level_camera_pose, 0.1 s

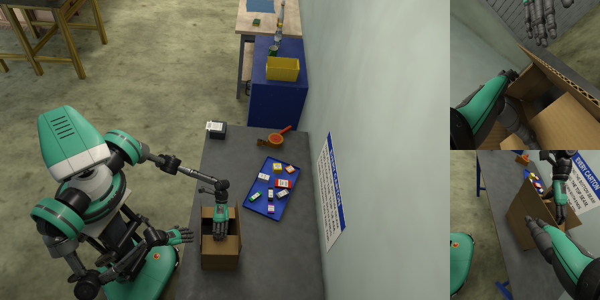R -208 1408 620, -11 99 -6, 79 13 60, 30, tips 55 104 75, 26 144 97, 5 153 102, -17 142 101, -40 123 85. L 9 1453 732, 5 99 -16, 10 15 98, 96, tips 14 36 105, 21 -130 107, 4 -130 108, -13 -131 105, -30 -124 85. Base. Camera 2457, 2 76 65, 100 -3 0
R448852405489599494579513560030t500500500i500500500m500500500r500500500l500500500 L502863433505599484510515598096t500500500i500500500m500500500r500500500l500500500 B500500500

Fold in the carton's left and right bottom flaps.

Rr499503496 L504861433504600493508507599096t501499501i499502502r500501500l500499499
